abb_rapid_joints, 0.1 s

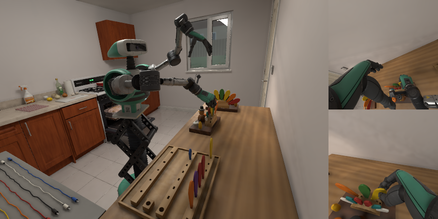R joints 104 34 -107 104 51 -59 121, 565 -19 1068, 20 46 -87, 91 -42 -1, 0, tips 15 37 123, 24 52 125, 6 54 125, -10 43 56, -22 41 51. L joints 115 3 -58 67 62 -111 54, 491 -40 1394, 0 0 -100, -100 0 0, 96, tips 15 12 123, 21 -106 124, 4 -106 125, -13 -107 122, -28 -104 102. Torso joints 335. Base. Camera 518 -1032 1402, -25 91 -33, 97 24 -8
T_ROB_R: MoveAbsJ [103.5,34.4,-106.9,104.1,50.9,-59.0,120.6], vmax, fine, tool0;
T_ROB_R: g_MoveTo 0.4;
T_ROB_R: Set_thumb [14.6,37.2,123.5];
T_ROB_R: Set_index [23.5,51.7,125.3];
T_ROB_R: Set_middle [6.1,53.6,124.9];
T_ROB_R: Set_ring [-10.3,42.9,55.6];
T_ROB_R: Set_little [-21.9,41.4,50.8];
T_ROB_L: MoveAbsJ [114.6,3.1,-57.7,66.9,62.5,-111.3,54.4], vmax, fine, tool0;
T_ROB_L: g_MoveTo 96.0;
T_ROB_L: Set_thumb [15.1,12.0,123.1];
T_ROB_L: Set_index [21.1,-105.7,124.2];
T_ROB_L: Set_middle [4.0,-106.2,125.3];
T_ROB_L: Set_ring [-12.5,-106.9,121.6];
T_ROB_L: Set_little [-28.1,-104.4,102.2];
Set_torso [334.7];
Set_base [0.0,0.0,0.0];

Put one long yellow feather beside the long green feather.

T_ROB_R: MoveAbsJ [103.0,34.0,-107.0,103.9,50.2,-58.9,121.1], vmax, fine, tool0;
T_ROB_R: g_MoveTo 0.0;
T_ROB_R: Set_thumb [19.6,60.2,113.5];
T_ROB_R: Set_index [20.6,39.5,120.0];
T_ROB_R: Set_middle [5.4,44.4,120.4];
T_ROB_R: Set_ring [-10.4,43.2,55.2];
T_ROB_R: Set_little [-21.4,41.3,50.8];
Set_base [-0.1,-0.1,0.0];
